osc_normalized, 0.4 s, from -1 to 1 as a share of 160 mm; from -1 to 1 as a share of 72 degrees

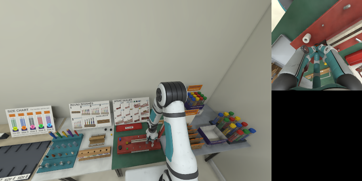R 423 -17 85, -2 -7 -100, 100 -3 -1, 7, tips 0 -12 148, 11 -5 147, 8 9 147, -6 9 147, -12 -3 147. Base. Camera 29 177 956, 80 -9 -60, -11 -99 0

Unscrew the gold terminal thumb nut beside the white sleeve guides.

[0.001, 0.004, -0.004, -0.008, -0.038, -0.607, 0.94, 0.000, 0.000, 0.000, 0.000, 0.000, 0.000, 0.000, 0.000, 0.000, 0.000, 0.000, 0.000, 0.000, 0.000, 0.000, 0.000, 0.000, 0.000]
